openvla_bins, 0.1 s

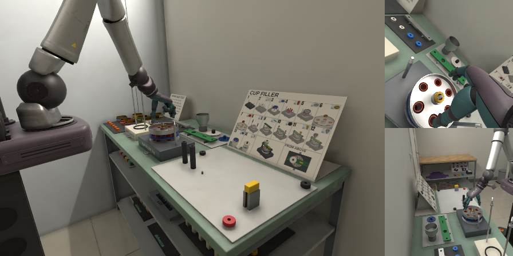R -140 -49 1006, 7 96 29, 70 -25 67, 96, tips 16 -11 123, 23 105 124, 6 103 125, -10 40 66, -21 39 59. Base. Camera 382, -5 -96 -28

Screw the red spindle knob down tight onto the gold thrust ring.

128 128 128 128 128 128 255 128 128 128 128 128 128 128 128 128 128 128 128 128 128 128 128 128 128
